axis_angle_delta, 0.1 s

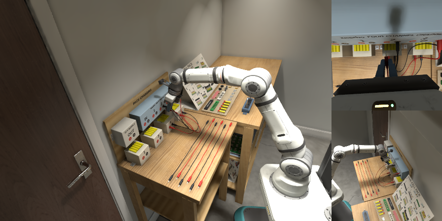R 650 -282 182, 32 -11 -94, -33 -94 0, 9. Base. Camera 454 681 821, 18 -81 -55, -98 -14 -12

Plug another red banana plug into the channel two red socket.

position: 1.5 -0.8 -0.7; rotation: 0.00 0.00 -1.00 2.5; gripper: 0.0
base: 0.0 0.0 0.0
